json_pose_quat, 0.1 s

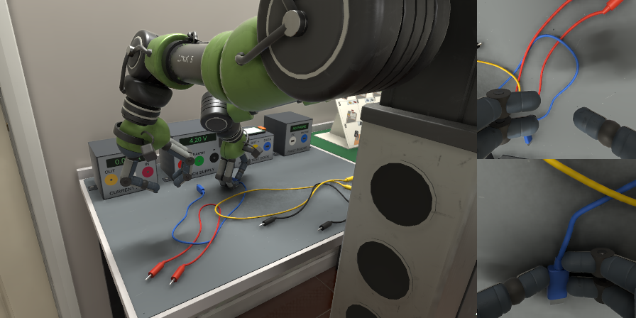R 398 -5 -1, 2 -5 -100, -43 90 -5, 10, tips 0 -13 128, 12 13 130, -12 14 130. L 259 230 112, 0 -32 -95, 27 91 -31, 26, tips 0 22 129, 12 -21 131, -12 -21 131. Base. Camera -267 402 392, 78 -49 -38, -53 -85 1
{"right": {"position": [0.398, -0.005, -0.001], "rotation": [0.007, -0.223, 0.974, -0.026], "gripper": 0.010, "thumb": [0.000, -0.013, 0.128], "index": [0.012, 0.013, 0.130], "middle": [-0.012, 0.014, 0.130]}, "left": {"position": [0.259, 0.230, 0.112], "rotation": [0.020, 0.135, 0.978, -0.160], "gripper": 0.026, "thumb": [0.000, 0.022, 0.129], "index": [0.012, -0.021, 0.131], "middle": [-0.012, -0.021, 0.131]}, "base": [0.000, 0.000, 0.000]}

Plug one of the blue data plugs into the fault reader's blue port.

{"right": {"rotation": [0.006, -0.223, 0.974, -0.027], "gripper": 0.000, "thumb": [0.000, -0.008, 0.125], "index": [0.012, 0.009, 0.128], "middle": [-0.012, 0.008, 0.128]}, "left": {"gripper": 0.027, "thumb": [0.000, 0.023, 0.130]}}
